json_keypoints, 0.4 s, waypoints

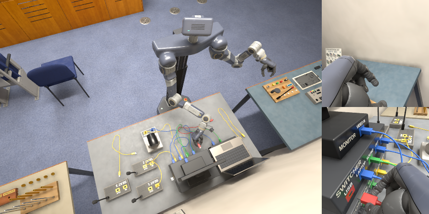R 642 -152 137, 61 2 -79, 4 -100 0, 5, tips 17 32 124, 16 60 125, 7 45 63, -10 43 56, -22 42 51. L 412 469 477, 47 2 -88, -60 -72 -34, 17, tips 15 -24 124, 16 -69 125, 6 -44 74, -10 -40 66, -21 -39 59. Base. Camera 793 -548 1477, -40 16 -90, 38 93 0
{"right": {"points": [568.4, -154.9, 231.8, 641.5, -139.6, 137.0, 642.5, -164.8, 137.0], "thumb": [16.6, 32.4, 123.8], "index": [15.7, 60.3, 124.8], "middle": [6.7, 44.9, 62.6], "ring": [-10.4, 43.2, 56.0], "little": [-21.8, 41.5, 50.8]}, "left": {"points": [355.8, 466.0, 582.8, 400.9, 455.5, 470.6, 423.2, 482.2, 483.2], "thumb": [15.3, -24.4, 124.2], "index": [15.6, -69.2, 125.3], "middle": [6.0, -43.6, 74.0], "ring": [-9.8, -40.1, 66.4], "little": [-21.3, -38.7, 59.3]}, "base": [0.0, 0.0, 0.000]}

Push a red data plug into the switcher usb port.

{"right": {"points": [575.1, -156.9, 221.4, 648.6, -146.9, 126.6, 648.7, -166.9, 126.6], "thumb": [16.5, 40.1, 121.9], "index": [16.7, 52.6, 122.2], "middle": [6.7, 44.4, 63.4], "ring": [-10.6, 43.5, 56.0], "little": [-21.3, 41.3, 51.0]}, "left": {"points": [355.9, 466.4, 582.7, 401.0, 455.8, 470.4, 423.3, 482.6, 483.0], "thumb": [15.4, -24.2, 124.2], "index": [15.4, -69.3, 125.3], "middle": [5.9, -43.5, 73.9], "ring": [-9.8, -40.1, 66.6], "little": [-21.6, -39.4, 59.2]}, "base": [-0.1, 0.0, 0.000]}
